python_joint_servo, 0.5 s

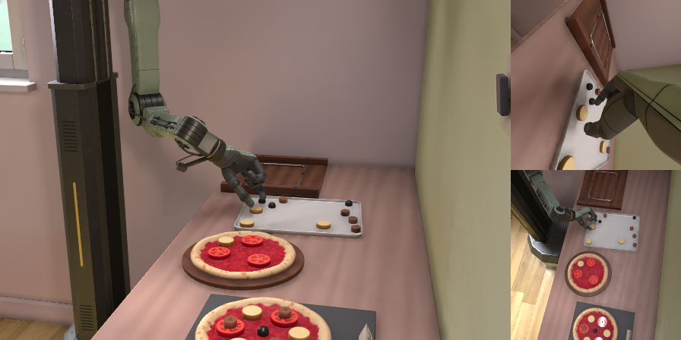R joints 52 -7 103 50 -88 -133, 445 -189 846, 57 -21 -79, 34 94 -1, 29, tips 19 23 149, 20 90 150, 8 53 89, -14 48 79. Torso joints 737. Camera 703 -1716 1404, -16 94 -30, 99 17 0
arm.servo_j([0.901, -0.117, 1.791, 0.871, -1.536, -2.318])
arm.gripper.move(0.029)
arm.move_thumb(0.019, 0.023, 0.149)
arm.move_index(0.020, 0.090, 0.150)
arm.move_middle(0.008, 0.053, 0.089)
arm.move_ring(-0.014, 0.048, 0.079)
torso.move(0.737)

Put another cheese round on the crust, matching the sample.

arm.servo_j([0.905, -0.114, 1.739, 0.873, -1.507, -2.358])
arm.gripper.move(0.030)
